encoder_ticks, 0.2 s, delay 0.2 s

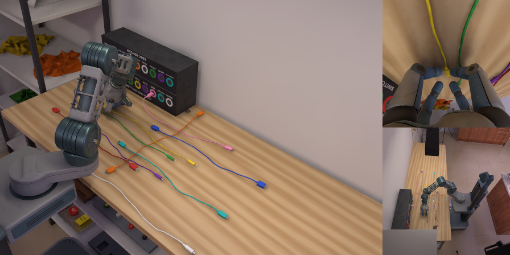R joints 32 -52 33 101 -31 30 -93, 562 215 32, 1 48 -88, -69 64 34, 30, tips 0 -26 157, 25 0 157, 0 24 158, -24 0 157. Torso joints 576. Base. Camera -324 -940 1026, 63 48 -62, 64 -77 5
2409,1453,2427,3196,1692,2391,987,30,0,-26,157,25,0,157,0,24,158,-24,0,157,576,0,0,2048

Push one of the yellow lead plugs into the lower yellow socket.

2409,1468,2370,3182,1661,2457,1022,30,0,-25,157,24,0,158,0,24,158,-25,0,157,576,0,0,2048
